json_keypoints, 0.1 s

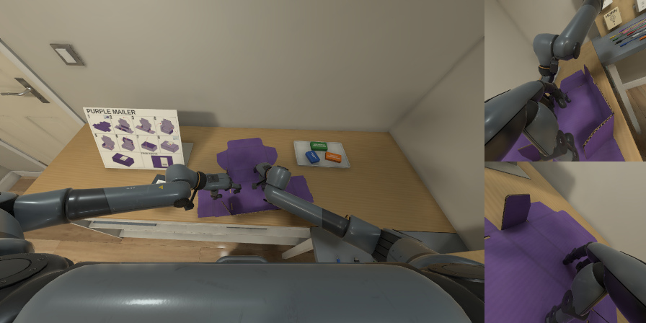R 504 -87 17, 0 1 -100, 97 24 1, 59, tips 17 -5 123, 28 97 125, 6 43 75, -13 40 67. L 391 58 98, 0 -24 -97, -33 92 -23, 28, tips 17 -16 108, 27 -77 109, 6 -44 75, -13 -40 67. Base. Head 0 55. Camera 120 0 711, 58 0 -82, 0 -100 0
{"right": {"points": [503.9, -88.9, 136.6, 465.7, -96.6, 16.4, 542.8, -77.8, 16.9], "thumb": [16.6, -5.4, 123.2], "index": [28.2, 97.5, 124.7], "middle": [5.6, 43.5, 75.1], "ring": [-13.1, 39.8, 67.0]}, "left": {"points": [391.3, 86.3, 214.1, 383.0, 79.5, 92.2, 398.7, 35.5, 103.0], "thumb": [17.0, -15.7, 107.5], "index": [26.7, -76.8, 109.0], "middle": [5.6, -43.6, 75.3], "ring": [-13.1, -40.5, 66.8]}, "base": [0.0, 0.0, 0.000], "head": [0.002, 0.959]}

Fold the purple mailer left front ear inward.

{"right": {"points": [497.2, -90.6, 114.3, 464.2, -98.1, -5.2, 527.0, -83.4, -6.1], "thumb": [21.6, 3.6, 125.2], "index": [26.3, 80.2, 126.5], "middle": [5.6, 43.5, 75.2], "ring": [-13.2, 39.8, 67.1]}, "left": {"points": [380.5, 88.8, 216.1, 377.6, 82.1, 93.9, 400.4, 41.4, 105.0], "thumb": [16.9, -15.9, 107.3], "index": [26.9, -76.7, 108.7], "middle": [5.6, -43.3, 75.5], "ring": [-13.5, -40.4, 66.9]}}
